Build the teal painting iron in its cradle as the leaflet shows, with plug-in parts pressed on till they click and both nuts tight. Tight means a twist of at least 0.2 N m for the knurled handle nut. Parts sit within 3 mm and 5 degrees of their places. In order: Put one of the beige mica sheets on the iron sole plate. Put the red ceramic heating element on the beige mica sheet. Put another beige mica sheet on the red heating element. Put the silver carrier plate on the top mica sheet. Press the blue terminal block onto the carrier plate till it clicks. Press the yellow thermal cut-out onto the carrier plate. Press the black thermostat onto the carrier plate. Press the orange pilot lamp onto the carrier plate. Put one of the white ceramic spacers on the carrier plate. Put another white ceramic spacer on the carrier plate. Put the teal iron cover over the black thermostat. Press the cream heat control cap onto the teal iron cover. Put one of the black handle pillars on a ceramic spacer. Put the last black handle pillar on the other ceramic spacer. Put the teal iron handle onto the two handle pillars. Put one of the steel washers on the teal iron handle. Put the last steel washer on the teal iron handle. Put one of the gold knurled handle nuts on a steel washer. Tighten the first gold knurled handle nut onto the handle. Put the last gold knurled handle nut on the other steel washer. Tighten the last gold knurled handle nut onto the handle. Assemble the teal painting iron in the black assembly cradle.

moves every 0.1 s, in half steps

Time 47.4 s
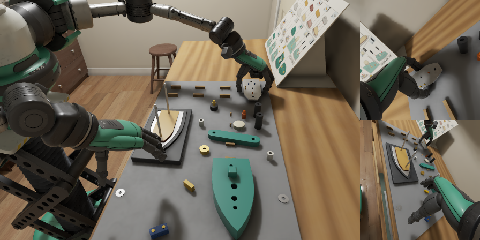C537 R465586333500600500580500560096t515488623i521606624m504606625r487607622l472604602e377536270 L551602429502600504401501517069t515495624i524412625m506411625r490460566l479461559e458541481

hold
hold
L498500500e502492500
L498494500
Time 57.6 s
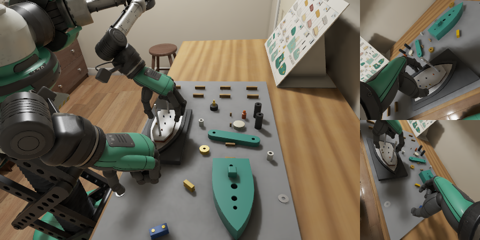C537 R473584321497600505587500549032t515513625i515578626m506543574r490540566l478539560e377536270 L480589384503600503402502518061t515492625i524416626m506416626r490458556l478459551e461529472

R531520451504518501500t500509499i501487498m500500498r500501498l500500499 L500424527498514500500r500502507l500502505e479468548
R526526457504516501500t500501500i500499500m500501500r500501500l501500500 L503448555498528500500l500501504e463486585
R521530466504514501500t500504500m500500501 L504474577499536502500t500499500r500500504
R515530478502514501500m500500501r500500501l500500501 L504486585499538502500r500500502l501500502
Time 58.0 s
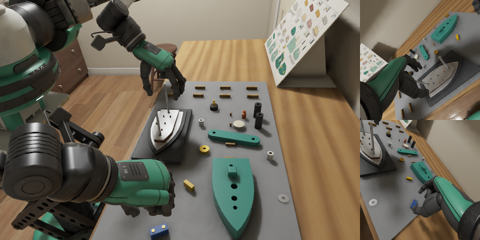C537 R478590312497600509592500538027t515517624i515574625m506544574r490541566l479539559e379537270 L480577394502600502406502535063t515493625i524415626m506415626r490460563l478461557e454525487

R509530486502510500500 L504496585499540502500r500500502l501500502
R504526493502508500500 L503498582498540500500r500500502
R501522496 L503500582500538500500r500500502l500500502
R500516498 L504504583500538502500
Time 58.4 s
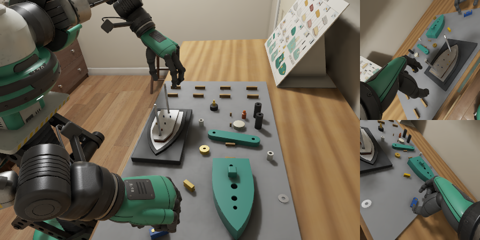C537 R480595310497599510595500533028t515517625i515577626m506543574r490541566l478539560e379538270 L481577411502600500420502559062t515492625i524415626m506415626r490459566l479461559e438530508

R500508500 L506510583500538502500
L507514581500536502500
L504520569500532502500
L503524553500528502500
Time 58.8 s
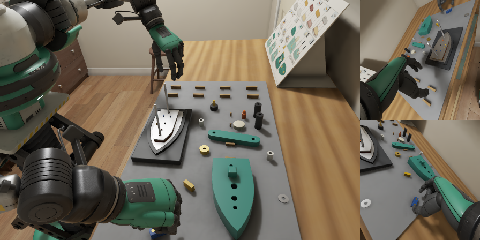C537 R480596310497599510595500533028t515517625i515577626m506543574r490541566l478539560e379538270 L482580427501600500437501578062t515492625i524415626m506415626r490459566l478461560e423535518

L502526533500520500500
L501526514500510500500
L499518504500504502500
hold
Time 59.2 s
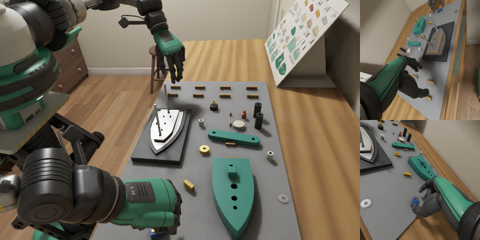C537 R480596310497599510595500533028t515517625i515577626m506543574r490541566l478539560e379538270 L482585432500600500445500584062t515492625i524415626m506415626r490459566l478461560e419536520

L500500500
hold
R500500500
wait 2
R497508497
R495514495
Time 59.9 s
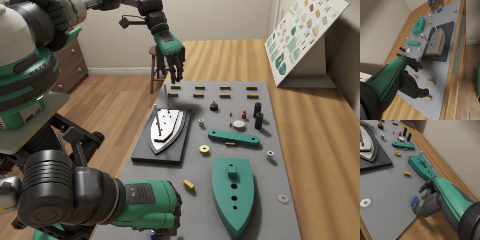C537 R479598309497599510595500533028t515517625i515577626m506543574r490541566l478539560e379538270 L482585432500600500445500584062t515492625i524415626m506415626r490459566l478461560e419536520

R495520495500498500500
R497520497
R500518498
R500512500
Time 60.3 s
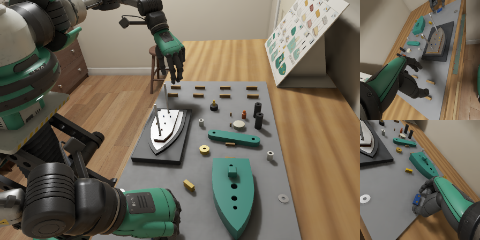C537 R479601309497599510594500534028t515517625i515577626m506543574r490541566l478539560e379539270 L482585432500600500445500584062t515492625i524415626m506415626r490459566l478461560e419536520

R500506500
hold
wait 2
Rt500506500i500495500
hold
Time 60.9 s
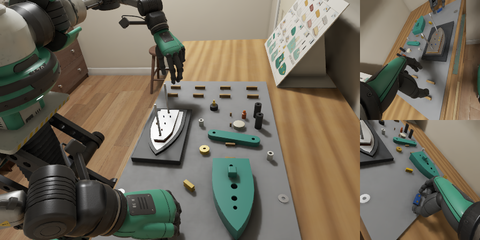C537 R479602309497599510594500533026t515518625i515576626m506543574r490541566l478539560e379539270 L482585432500600500445500584062t515492625i524415626m506415626r490459566l478461560e419536520

Rt500506500i500495500
Rt500505500i500494500
Rt500505500i500494500
Rt500502500i500497500
Rt500508498i501492498m500500499r500500499l501500499
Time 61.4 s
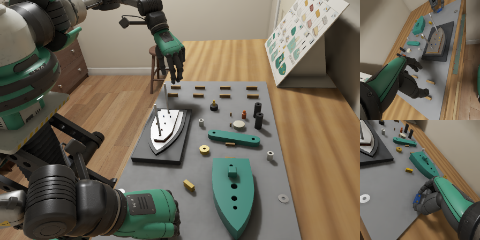C537 R479602309497599510594500533017t515524625i515570626m506543574r490541566l478539560e379539270 L482585432500600500445500584062t515492625i524415626m506415626r490459566l478461560e419536520

Rt501516495i502484495m500500497r500500497l501500497
Rt502522493i503478493
Rm500500497r500500497l501500497
R498490500t502521494m500500497r500500497l501500497
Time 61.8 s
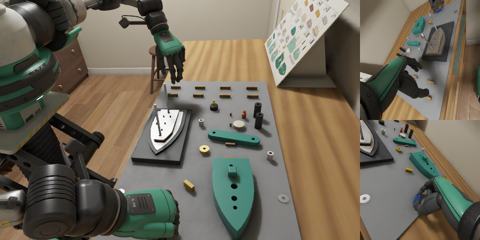C537 R479602309497599510594500533014t515526624i516568625m506543571r490540563l479539557e379539270 L482585432500600500445500584062t515492625i524415626m506415626r490459566l478461560e419536520

R498476500t501518495i502483495m500500497
R499458515500504500500t500509498i501491498m500500497r500500497l500500498
R501440537500508500500t500510497i501490497m500500497r500500497l500501498
R500434560500512500500t500511497i501488497m500500497
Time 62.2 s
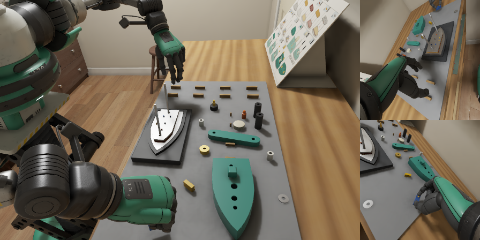C537 R479594312497599510595500531007t516531623i516563624m506543567r490540560l479539554e379538270 L482585431500600500445500584062t515492625i524415626m506415626r490459566l478461560e419536520

R500436576500514500500t501513496i501488496m500501498r499501498
R502440584500514500500i502486495m500501498l500501499
R501444588500514502500t501515495
R501448590500514502500t502516494i503484494m500501498r500501498l500501499e557474513
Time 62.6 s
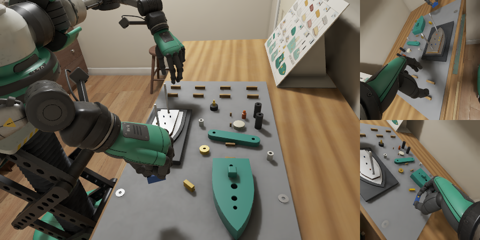C537 R479581329498599511598500521007t515531623i516563625m506544564r490541558l479541553e386536271 L482585432500600500445500584062t515492625i524415626m506415626r490459566l478461560e419536520

R500454595500514500500
R501458597500514500500
R501462597500514500500
R503466598500516500500i501484494r500501499l500501499
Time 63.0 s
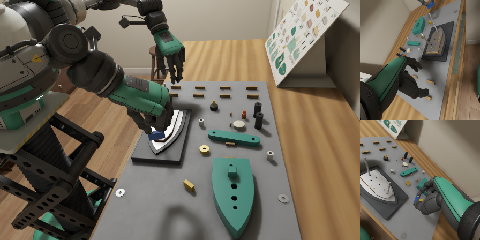C537 R480572349499599511599500511008t515531623i517563625m506545563r490542557l478541552e400530276 L482585432500600500445500584062t515492625i524415626m506415626r490459566l478461560e419536520

R502472600500516500500
R500480603500514500500e586470559
R502488602500514500500e582468565
R502504600500514500500e580476573
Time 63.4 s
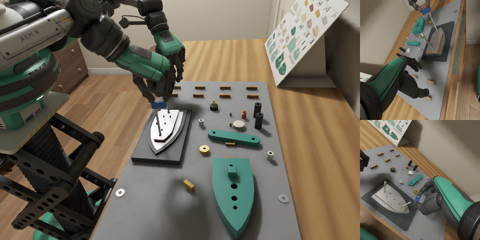C537 R480568370500599511600500500008t515531623i515563624m506545563r490543556l478542551e417525287 L482585432500600500445500584062t515492625i524415626m506415626r490459566l478461560e420536520

R501522598500514500500e574486577
R500548584500514500500e565504575
R502568565500514498500
R500580543500514500500
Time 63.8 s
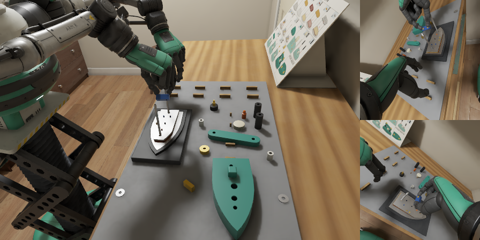C537 R481577388501599510599500490008t516530623i515563624m506545563r490543556l478542551e431525302 L482585432500600500445500584062t515492625i524415626m506415626r490459566l478461560e420536520

R500574525502512500500
R500558510502508500500
R499542502
R500524500500502498500
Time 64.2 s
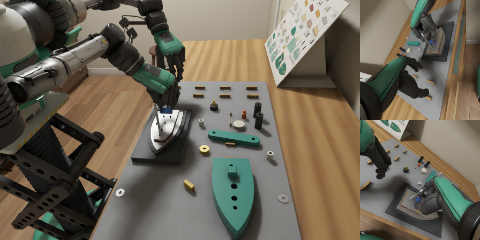C537 R481589391502599511599500484008t516530623i515563624m506545563r490543556l478542551e435531307 L482585432500600500445500584062t515492625i524415626m506415626r490459566l478461560e419536520

hold
R500502500
hold
hold
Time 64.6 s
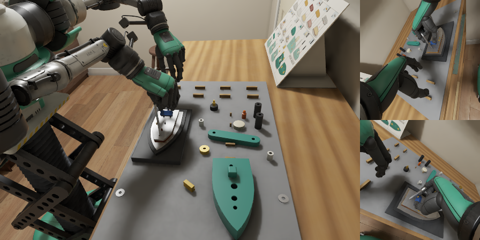C537 R481591391502599510599499483008t516530623i515563624m506545563r490543556l478542551e435532307 L482585432500600500445500584062t515492625i524415626m506415626r490459566l478461560e419536520

hold
hold
hold
R500504500500500502500
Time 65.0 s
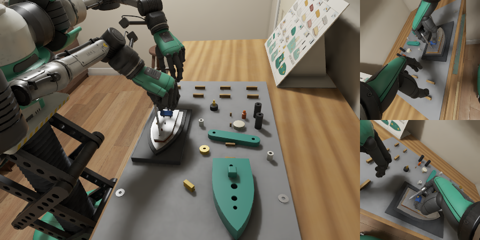C537 R481591391502599510599500483008t516530623i515563624m506545563r490543556l478542551e435532307 L482585432500600500445500584062t515492625i524415626m506415626r490459566l478461560e419536520

R498508499503498503500
R498510499503498503500e497498495
R498510500
R500512500
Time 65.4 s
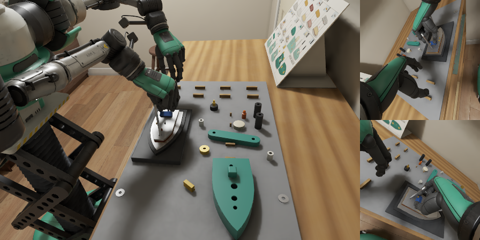C537 R480592391501599512599501484008t516530623i515563624m507545563r490543556l478542551e435531307 L482585431500600500445500584062t515492625i524415626m506415626r490459566l478461560e419536520

R500514500
hold
hold
hold
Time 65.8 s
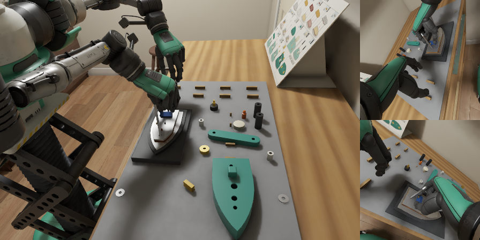C537 R480592391501599512599501484008t516530623i515563624m507545563r490543556l478542551e435532307 L482585432500600500445500584062t515492625i524415626m506415626r490459566l478461560e419536520

hold
hold
R498504500
R498500500
R500496500
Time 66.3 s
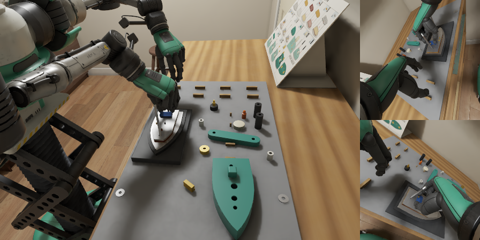C537 R480592391501599512599501484008t516530623i515563624m507545563r490543556l478542551e435532307 L482585432500600500445500584062t515492625i524415626m506415626r490459566l478461560e419536520

R500494500
Rt501511497i502491497
Rt500508498i501494498m500500499
hold
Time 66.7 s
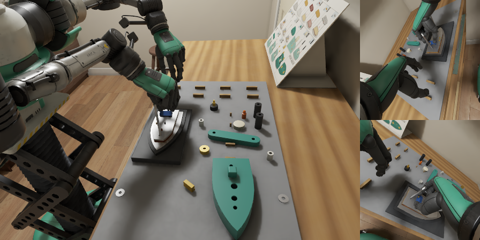C537 R480591391500599512599502484008t516531623i516563624m507545563r490543556l478542551e435531306 L482585432500600500445500584062t515492625i524415626m506415626r490459566l478461560e419536520

Rt500505499i500496499
hold
hold
R498478499502500501500
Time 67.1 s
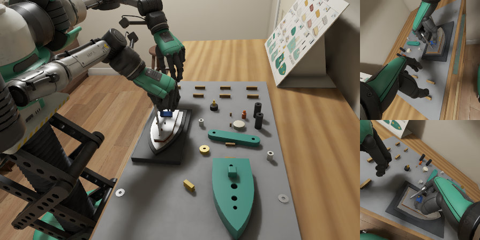C537 R480591391500599512599502484008t515531623i515564625m507545562r490543556l478542551e435531306 L482585432500600500445500584062t515492625i524415626m506415626r490459566l478461560e419536520

R497454497506500501500
R498436490514500497500
R496430484519500495500
R495430472522500497500e461486450
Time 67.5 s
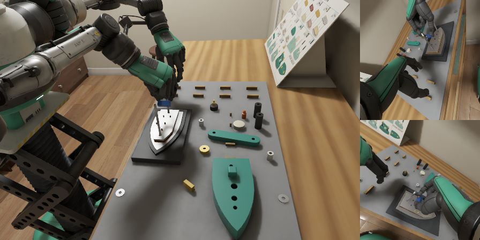C537 R480580389502598520599501484008t515531623i515564625m507545562r490543556l478542551e431529301 L482585432500600500445500584062t515492625i524415626m506415626r490459566l478461560e419536520

R495434462522500497500t500506498i501494498e451488442
R492444449522500497500m500500501e439498435
R489450439524500496500t500505499i501495499e425506428
R487468429524500496500t501506498i501494498
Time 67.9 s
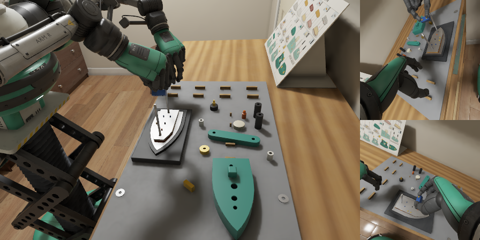C537 R479567380505593536599501484008t515531623i516564624m507545563r490543556l478542551e418528288 L482585432500600500445500584062t515492625i524415626m506415626r490459566l478461560e419536520

R488480425522500497500t501507498i501493498
R487496423522500497500
R487506421524500496500t501508498i501492498
R487516421524500496500t501509497i502491497
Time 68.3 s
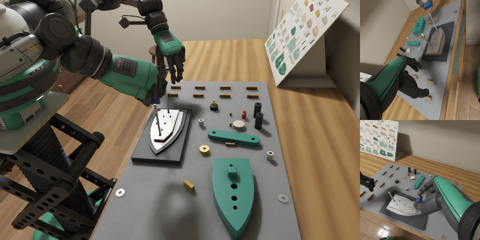C537 R476565365507586551599501484008t515531623i516564624m507545563r490543556l478542551e398534275 L482585432500600500445500584062t515492625i524415626m506415626r490459566l478461560e419536520

R489522422522500497500t501512497i502489497
R488530427522500497500t501514496i502487496
R489538431524500496500t501516495i501485495
R490546434524500496500t502516494i502483494
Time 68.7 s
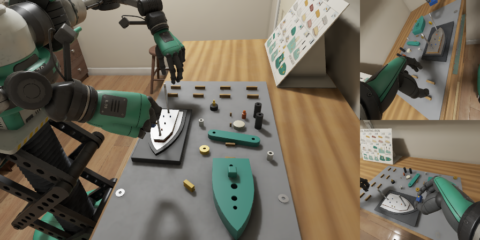C537 R474571350510576564599501484008t515531623i516564625m507545563r490543556l478542551e377538270 L482585432500600500445500584062t515492625i524415626m506415626r490459566l478461560e419536520

R490552441524500496500
R492560450522500497500
R494566460522500497500
R498564474517500496500
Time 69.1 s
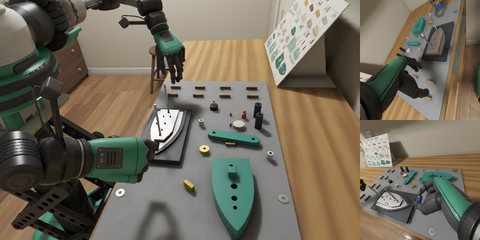C537 R472583340511565575599501485008t516531623i516564625m507545563r490543556l478542551e367539270 L482585432500600500445500584062t515492625i524415626m506415626r490459566l478461560e419536520

R499558488512500497500
R500550498
R498546500
R498538500
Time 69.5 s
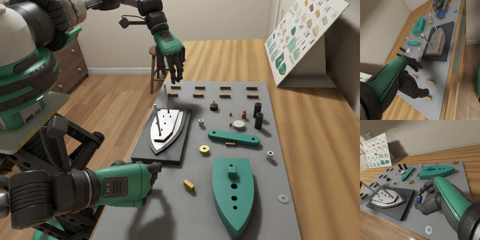C537 R472594338512560579599501485008t516531623i516564625m507545563r490543556l478542551e369541270 L482585432500600500445500584062t515492625i524415626m506415626r490459566l478461560e419536520

R500528500500502500500
R500516500
hold
hold
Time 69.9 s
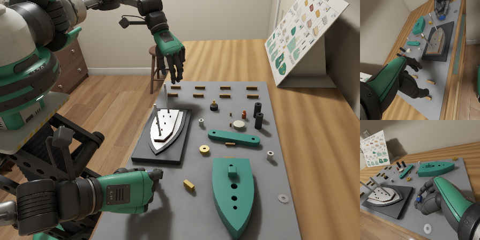C537 R472598338513560579599501484008t516531623i516564625m507545563r490543556l478542551e370542270 L482585432500600500445500584062t515492625i524415626m506415626r490459566l478461560e419536520

hold
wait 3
R500504500
R500510500
R500512500
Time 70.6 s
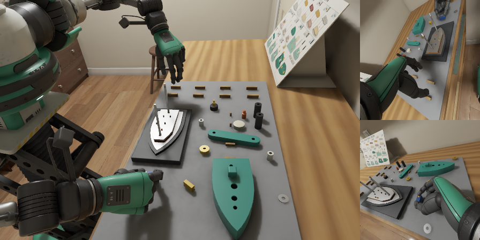C537 R472599338512561579599501484008t516531623i516564625m507545563r490543556l478542551e370542270 L482585432500600500445500584062t515492625i524415626m506415626r490459566l478461560e419536520

R500510500
R500510500
R500510500
R500506500
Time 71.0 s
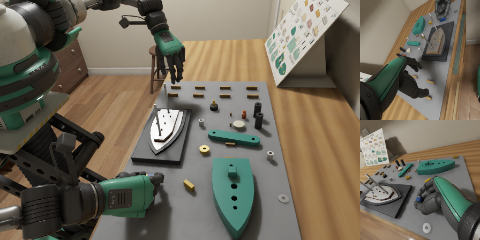C537 R472601338513560579599501484008t516531623i516564625m507545563r490543556l478542551e371543270 L482585432500600500445500584062t515492625i524415626m506415626r490459566l478461560e419536520

hold
hold
Rt500514496i501486495
Rt499503499i500496498m500499505r500499502l501498502
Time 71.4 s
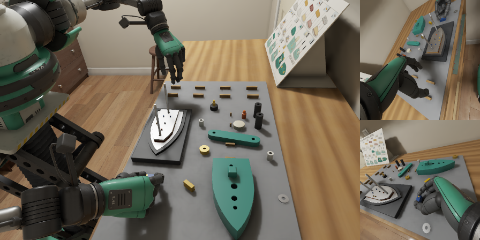C537 R472601338513560579599501484008t516531623i516564625m507545563r490543556l478542551e371543270 L482585432500600500445500584062t515492625i524415626m506415626r490459566l478461560e419536520

Rt499490501i499508500m500498508r500498505l501499505
Rt499486501i499513501m500499506r500498509l501498505
Rt499484501i499514501
Rt500491501i500507501m500500502
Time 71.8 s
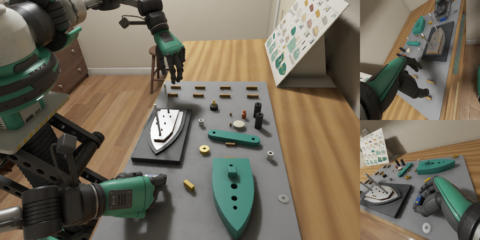C537 R472601338512560579599501484025t515519624i515575625m507544570r490540564l479540556e371543270 L482585432500600500445500584062t515492625i524415626m506415626r490459566l478461560e419536520

Rt500497500m500500504r500500502l500500502
Rt500501500l500500502
hold
Rl500500502
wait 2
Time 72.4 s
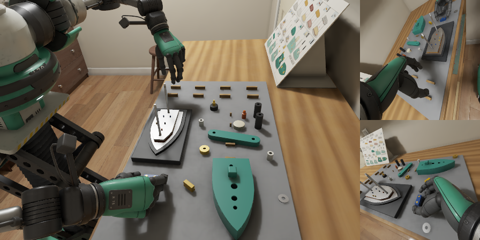C537 R472601338512561579599501484028t515517624i515577626m507544574r490540566l479539560e371543270 L482585432500600500445500584062t515492625i524415626m506415626r490459566l478461560e419536520

Rl500499501
hold
R498492500498498500500
R498482500494498499500
R499478502486500501500
R499484504476500504500
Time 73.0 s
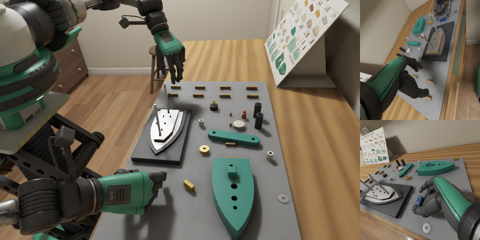C537 R471599338512564576599500485028t515517624i515577626m507544574r490540566l478539560e370542270 L482585432500600500445500584062t515492625i524415626m506415626r490459566l478461560e419536520

R501488506468502506500
R503490505465502507500
R503490505462502505500e527492500
R503490505462502505500
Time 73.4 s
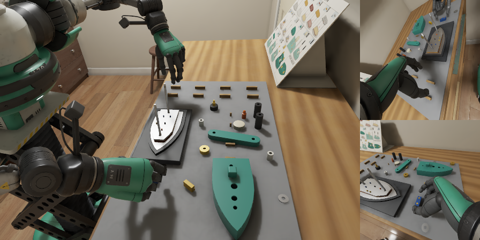C537 R472598339509581558599501484028t515517624i515577626m507544574r490540566l478539560e373541270 L482585432500600500445500584062t515492625i524415626m506415626r490459566l478461560e419536520

R503490505462502505500
R501492506461502508500
R502490508461502508500
R502492508463502507500
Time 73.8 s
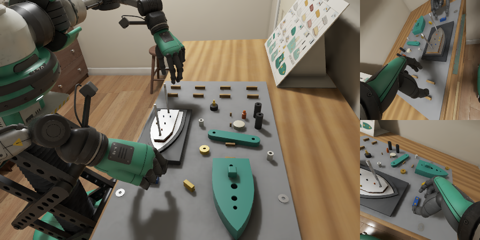C537 R472596339506594534598500482028t515517624i515577626m507544574r490540566l478539560e381540271 L482585432500600500445500584062t515492625i524415626m506415626r490459566l478461560e419536520

R502494508466500506500
R501496506470500505500
R501502504476500504500
R500510502486500503500
